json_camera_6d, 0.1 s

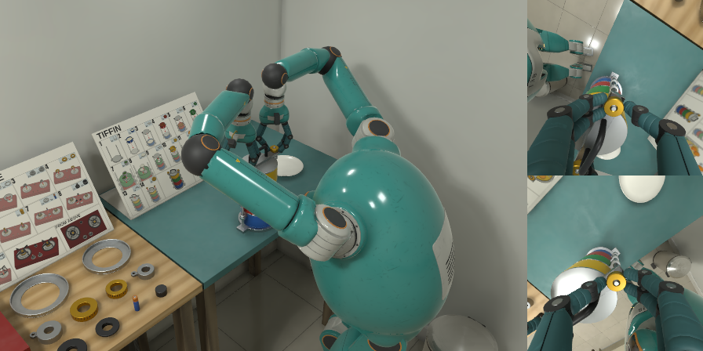R 31 -88 1609, 0 82 57, 98 -12 17, 23, tips 0 -21 145, 12 20 147, -12 19 147. L -66 -30 1525, -1 82 57, -95 -19 26, 22, tips 0 20 146, 12 -19 147, -12 -20 147. Base. Camera 1945, 0 -82 -57
{"right": {"position": [0.031, -0.088, 1.609], "rotation": [-0.210, -0.559, 0.802, 0.978, -0.123, 0.170], "gripper": 0.023, "thumb": [0.000, -0.021, 0.145], "index": [0.012, 0.020, 0.147], "middle": [-0.012, 0.019, 0.147]}, "left": {"position": [-0.066, -0.030, 1.525], "rotation": [-0.324, 0.539, -0.778, -0.946, -0.194, 0.259], "gripper": 0.022, "thumb": [0.000, 0.020, 0.146], "index": [0.012, -0.019, 0.147], "middle": [-0.012, -0.020, 0.147]}, "base": [0.000, 0.000, 0.000]}

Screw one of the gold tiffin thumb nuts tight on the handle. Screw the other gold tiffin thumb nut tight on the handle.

{"right": {"position": [0.031, -0.088, 1.609], "rotation": [-0.176, -0.563, 0.808, 0.984, -0.103, 0.142], "gripper": 0.019, "thumb": [0.000, -0.019, 0.144], "index": [0.012, 0.017, 0.147], "middle": [-0.012, 0.017, 0.146]}, "left": {"position": [-0.066, -0.029, 1.526], "rotation": [-0.365, 0.530, -0.765, -0.931, -0.217, 0.293], "gripper": 0.018, "thumb": [0.000, 0.015, 0.144], "index": [0.012, -0.015, 0.146], "middle": [-0.012, -0.016, 0.146]}, "base": [0.000, 0.000, 0.000]}
